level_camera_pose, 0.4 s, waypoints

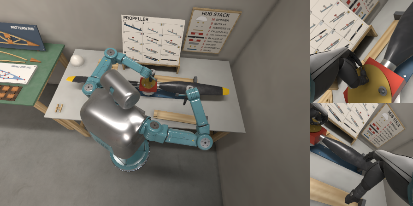R 268 906 549, 0 100 0, 31 0 95, 96, tips 15 -22 118, 21 115 118, 4 117 120. L 19 1029 792, 0 100 -1, -35 -1 -94, 8, tips 17 -31 107, 18 -63 108, 6 -43 74. Base. Camera 1199, 4 88 47, 100 -4 0
R567727387500600500531500595096t500500500i500500500m500500500 L505757448500600499465499406008t500500500i500500500m500500500 B500500500

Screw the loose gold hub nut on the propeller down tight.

R567726387500600501531499595096m500500499 L504757447500600500549500413007
